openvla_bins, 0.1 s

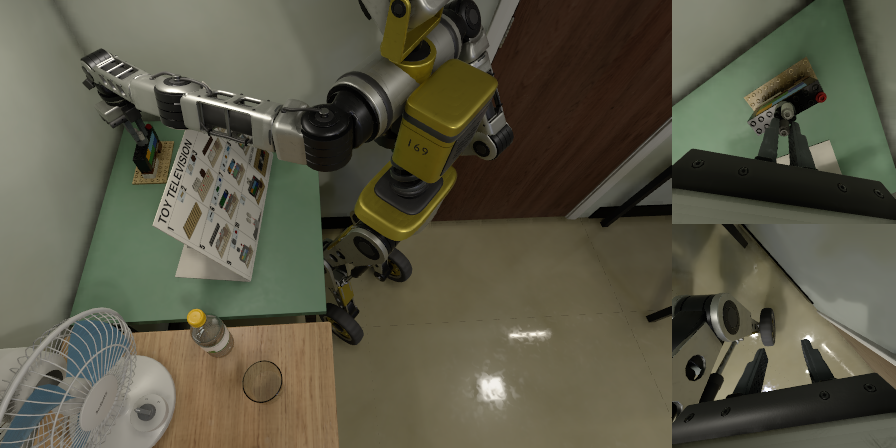R 239 -182 1400, -4 51 86, 48 -75 47, 48. L -533 -245 1033, -3 51 86, 65 -64 41, 14. Base. Camera 1677, 4 -51 -86

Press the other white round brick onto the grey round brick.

128 128 128 128 128 128 110 128 127 127 128 128 128 1 128 128 128
